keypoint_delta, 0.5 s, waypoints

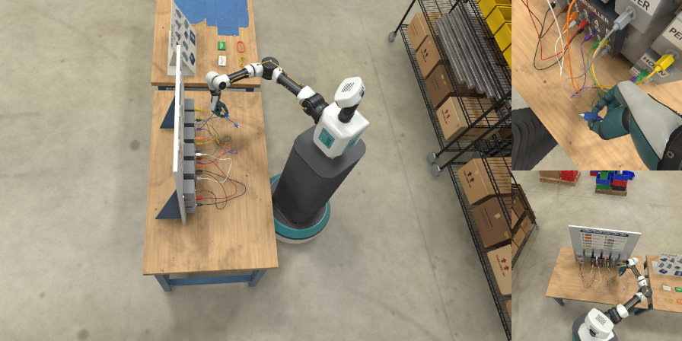R 30 1721 1237, 72 68 -14, -66 61 -44, 3, tips 15 35 124, 16 59 125, 7 45 63, -10 43 56, -22 41 51. Base. Camera 1968, 11 88 45, 99 -12 0

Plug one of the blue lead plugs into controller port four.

R512450419445546483443536501t503514495i502487495m500500500r500500500l500500500 B500500500
